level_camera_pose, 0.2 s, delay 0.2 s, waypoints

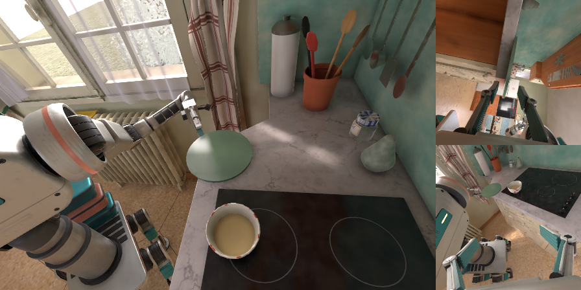R -503 272 -116, 51 66 55, 66 10 -74, 144. L -173 553 630, 33 1 -94, 0 -100 -1, 50. Camera 556, -12 71 69, 99 17 0
R374568221551566555566510426144 L457638408533501406500400499050

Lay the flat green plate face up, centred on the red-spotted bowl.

L458639408534501406500400499050
